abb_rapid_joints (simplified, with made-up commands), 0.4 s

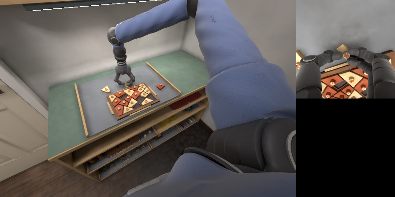R joints 111 35 -124 97 -67 14 -95, 813 -252 859, 0 -1 -100, -42 -91 1, 11, tips 0 -19 159, 15 15 160, -15 15 160. Torso joints 617. Base. Camera 126 -47 1433, 59 -35 -73, -51 -86 0
MoveAbsJ [111.2,34.9,-124.4,97.0,-66.7,13.8,-95.3], v10, fine, tool0;
g_MoveTo 11.1;
Set_thumb [0.0,-19.0,158.6];
Set_index [15.2,14.6,160.2];
Set_middle [-15.2,14.8,159.8];
Set_torso [617.0];
Set_base [0.0,0.0,0.0];

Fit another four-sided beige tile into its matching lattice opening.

MoveAbsJ [111.2,35.0,-124.4,97.0,-66.6,13.7,-95.3], v10, fine, tool0;
g_MoveTo 5.6;
Set_thumb [0.0,-17.0,157.5];
Set_index [15.2,11.7,159.1];
Set_middle [-15.2,12.6,159.2];
